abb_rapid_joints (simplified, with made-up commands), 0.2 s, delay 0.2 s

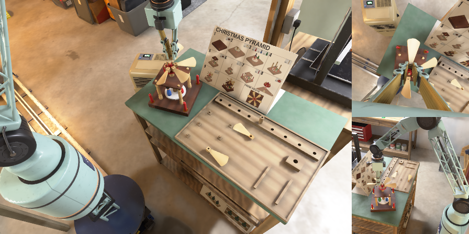R joints 9 27 108 4 43 -31, 731 -97 266, 3 4 -100, 34 -94 -3, 15. Torso joints 173. Base. Camera 194 -720 903, 36 47 -81, 66 -74 -13
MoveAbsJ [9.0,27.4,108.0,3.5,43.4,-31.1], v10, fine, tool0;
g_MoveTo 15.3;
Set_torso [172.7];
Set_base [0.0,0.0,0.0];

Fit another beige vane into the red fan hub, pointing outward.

MoveAbsJ [9.1,27.4,108.8,3.1,43.0,-30.9], v30, fine, tool0;
g_MoveTo 7.1;
Set_base [0.0,0.1,0.0];
